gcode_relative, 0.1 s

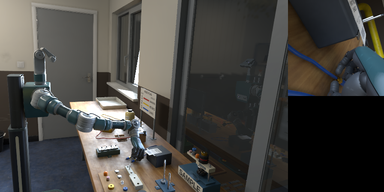R 584 -490 2, -37 -18 -91, 27 -96 8, 6, tips 18 32 106, 18 62 108, 6 44 74, -10 40 66, -22 39 60. Base. Camera 141 -1569 653, 40 90 -20, 92 -39 5

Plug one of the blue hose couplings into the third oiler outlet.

G91 G1 X-0.4 Y0.3 Z-0.6 A0.0 B0.0 C0.0 S6.1
